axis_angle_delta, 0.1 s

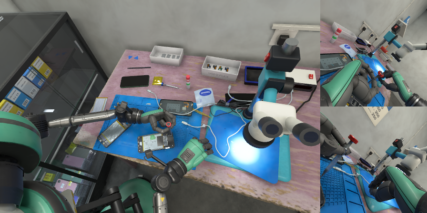R 514 85 49, 61 10 -79, 76 24 61, 0, tips 13 39 123, 21 48 125, 4 50 125, -12 51 122, -28 53 109. L 442 181 83, 21 -97 -15, -98 -21 1, 0, tips 19 -37 106, 19 -53 108, 6 -46 62, -10 -43 56, -22 -42 51. Camera 362 -77 694, 13 52 -84, 88 -45 -15

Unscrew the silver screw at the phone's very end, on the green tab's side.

right position: 0.0 0.0 0.0; gripper: 0.0; thumb: 0.1 0.3 0.0; index: 0.1 0.2 0.0; middle: 0.0 0.0 0.0; ring: 0.0 0.0 0.0; little: 0.0 0.1 0.0
left position: 0.1 0.1 -0.2; rotation: -0.06 -0.03 1.00 7.5; gripper: 0.1; thumb: 0.1 -1.5 -0.8; index: 0.3 1.6 -1.2; middle: 0.0 0.0 0.1; ring: 0.0 0.0 0.0; little: 0.0 0.0 0.0
